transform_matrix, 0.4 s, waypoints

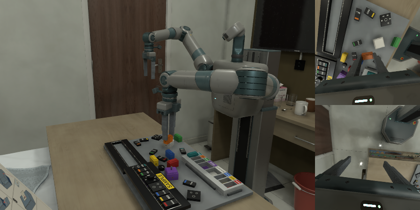R 383 -502 256, 0 0 -100, 0 100 0, 128. L 559 170 100, 1 -1 -100, -86 -52 0, 44. Base. Camera 1018 1086 545, -39 -88 -28, -92 40 1
right matrix: -1.000 0.000 -0.001 0.383 0.000 1.000 0.004 -0.502 0.001 0.004 -1.000 0.256; gripper: 0.128
left matrix: 0.516 -0.857 0.006 0.559 -0.857 -0.516 -0.013 0.170 0.015 0.002 -1.000 0.100; gripper: 0.044
base: 0.000 0.000 0.000

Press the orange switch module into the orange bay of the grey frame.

right matrix: -1.000 0.000 -0.001 0.383 0.000 1.000 0.002 -0.502 0.001 0.002 -1.000 0.255
left matrix: 0.132 -0.991 -0.009 0.502 -0.991 -0.132 -0.009 0.281 0.008 0.010 -1.000 0.095; gripper: 0.031
